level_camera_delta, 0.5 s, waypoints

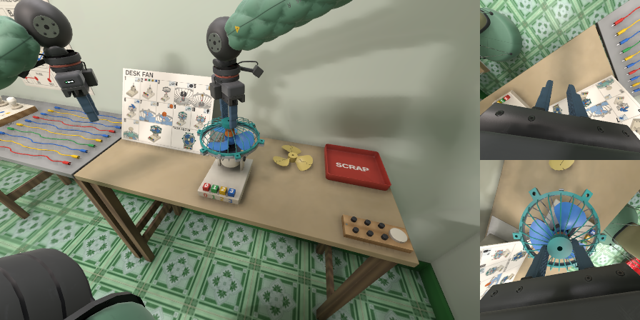R -33 292 525, 0 100 0, 48 0 -88, 45. L -413 262 502, 0 100 0, -48 0 88, 28. Camera 509, 0 65 76, 100 0 0

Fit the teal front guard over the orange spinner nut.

R501502500500501500490 L500500501500500500500
